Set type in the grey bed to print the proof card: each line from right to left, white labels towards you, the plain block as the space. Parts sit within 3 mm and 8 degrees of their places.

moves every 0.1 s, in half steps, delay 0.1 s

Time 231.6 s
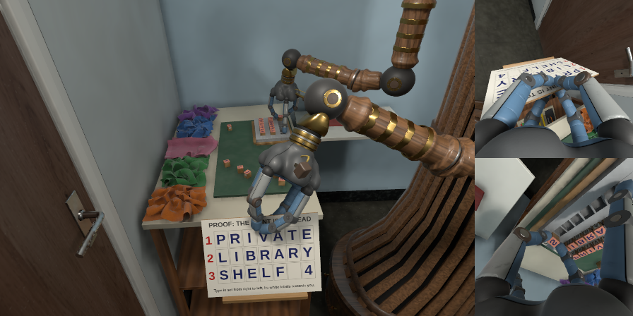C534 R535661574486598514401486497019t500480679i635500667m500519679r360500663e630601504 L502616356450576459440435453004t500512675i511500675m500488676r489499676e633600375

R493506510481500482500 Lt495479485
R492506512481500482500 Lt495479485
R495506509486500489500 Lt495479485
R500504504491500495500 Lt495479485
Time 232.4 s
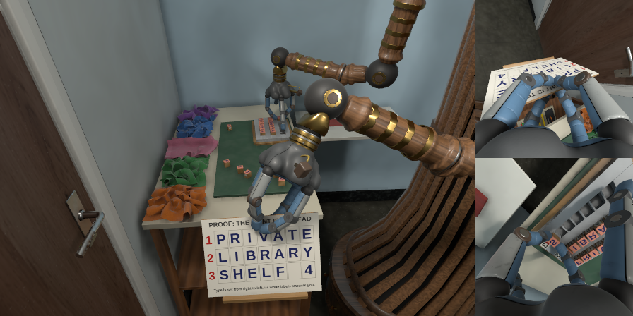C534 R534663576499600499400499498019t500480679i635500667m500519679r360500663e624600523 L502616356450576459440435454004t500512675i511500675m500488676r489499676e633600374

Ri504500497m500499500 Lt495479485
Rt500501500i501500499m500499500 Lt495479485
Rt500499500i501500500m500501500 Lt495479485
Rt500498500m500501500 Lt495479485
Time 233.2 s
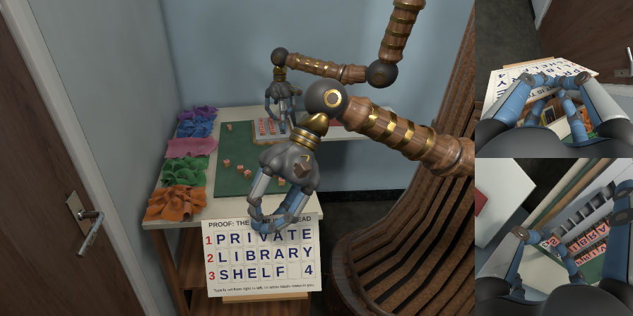C534 R534663576499600499400499498024t500476679i635500667m500520678r360500663e624600523 L502616356450576459440435454004t500512675i511500675m500488676r489499676e633600374

R502496499m500504501 Lt495479485
R502488499m500504501 Lt495479485
R502480499 Lt495479485
R502470499i505500496r498500498 Lt495479485
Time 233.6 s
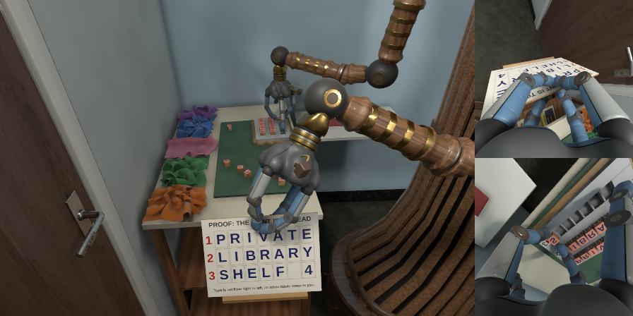C534 R534661576498600500400498498028t500476679i633500668m500524679r360500663e624600523 L501616356450576459440435454004t500512675i511500675m500488676r489499676e633600375

R503466492500498500500i507500494r496500497 Lt495479485
R503468472500490500500i506500495r496500496 Lt495479485
R505478443499480498500m500499500r495500496 Lt495479485
R507490409501468497500i505500496 Lt495479485
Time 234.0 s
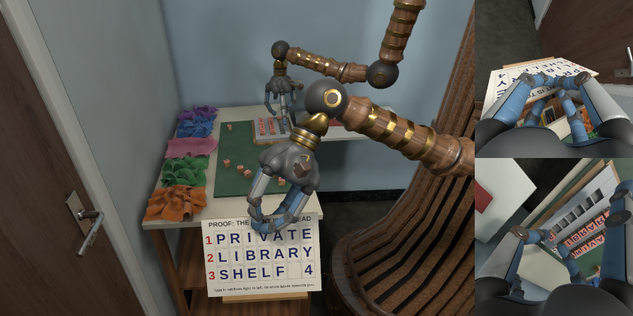C534 R534655572498600499400498493029t500476679i635500667m500524679r357500660e624601522 L501616356450576459440435454004t500512675i511500675m500488676r489499676e633600374

R510496386502458499500i512500490r498500498 Lt495479485
R511498374500454500500i510500491e526502416 Lt495479485
R511500374500454500500i508500493 Lt495479485
R510500377502456499500 Lt495479485
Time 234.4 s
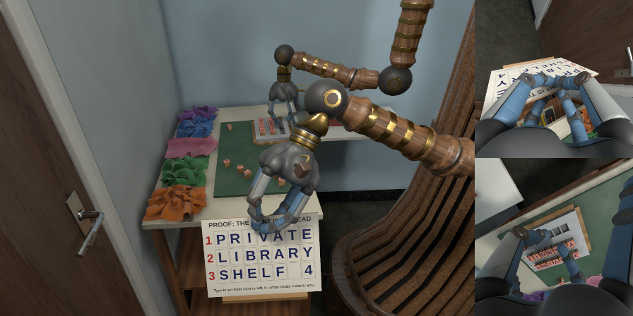C534 R536654547499600500408499462028t500476679i643500660m500523679r355500658e629601506 L502616356450576459440435453004t500512675i511500675m500488676r489499676e633600375

R509500375500456500500 Lt495479485
R510500377500456500500 Lt495479485
R511500379499456498500e529492458 Lt495479485
R512500376499456498500e526492466 Lt495479485
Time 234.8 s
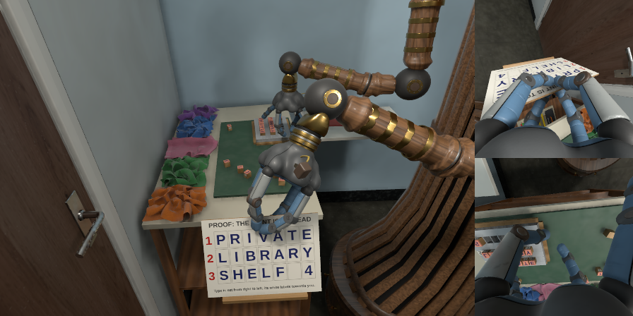C534 R538655519499600500426500433028t500476679i646500658m500523679r354500658e637600492 L501616356450576459440435453004t500512675i511500675m500488676r489499676e633600375

R510502377500456500500e525494478 Lt495479485
R510508377500454500500e523496487 Lt495479485
R511514379499456498500e516498497 Lt495479485
R511518383497458499500e509500505 Lt495479485
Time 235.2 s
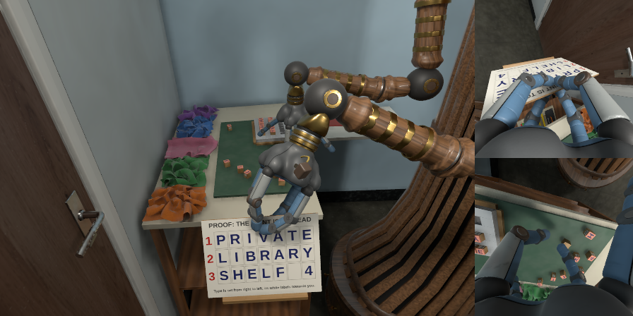C534 R540656492500600501453501411028t500476679i646500658m500523679r354500658e643598486 L502616356450576459440435453004t500512675i511500675m500488676r489499676e633600375

R510520397498462501500e502502510 Lt495479485
R507516429498472501500e498502510 Lt495479485
R504510461498484501500e496502506 Lt495479485
R502506484e496502502 Lt495479485
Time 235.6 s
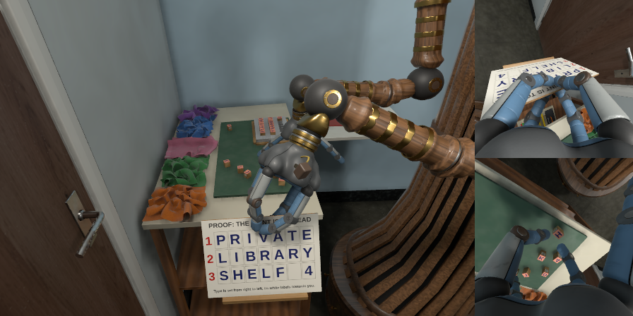C534 R541660472500600501477501403028t500476679i646500658m500523679r354500658e644599487 L501616356450576459440435453004t500512675i511500675m500488676r489499676e633600375

R502502495498498501500 Lt495479485
Lt495479485
Lt495479485
Lt495479485
Lt495479485
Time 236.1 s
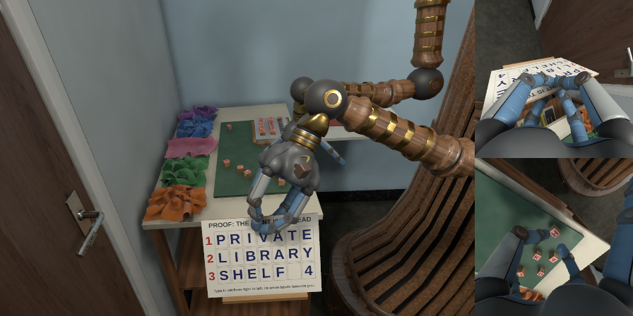C534 R541660470500600500479500402028t500476679i646500658m500523679r354500658e644599487 L501616356450576459440435453004t500512675i511500675m500488676r489499676e633600375

Lt495479485
Lt495479485
R503500503 Lt495479485
R504500505 Lt495479485
Lt495479485
R501498502 Lt495479485
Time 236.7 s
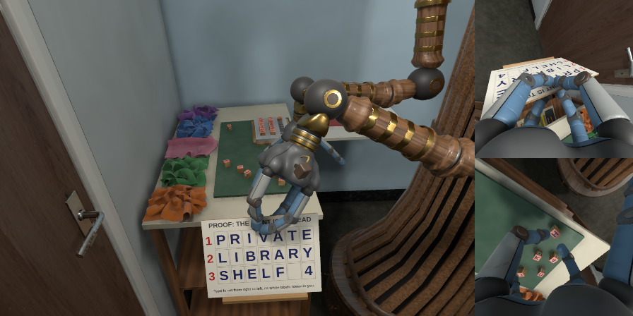C534 R542660471500600500479500402028t500476679i646500658m500523679r354500658e644599487 L501616356450576459440435453004t500512675i511500675m500488676r489499676e633600375

Lt495479485
Lt495479485
R505502502500504500500 Lt495479485
R508504503499508498500 Lt495479485
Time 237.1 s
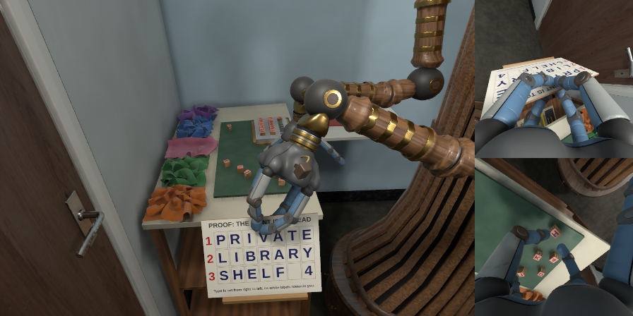C534 R541660471500600500478500402028t500476679i646500658m500523679r354500658e644599487 L501616356450576459440435453004t500512675i511500675m500488676r489499676e633600375

R508508503499510498500 Lt495479485
R508516503500508500500 Lt495479485
R508520503 Lt495479485
R504520500498502501500 Lt495479485
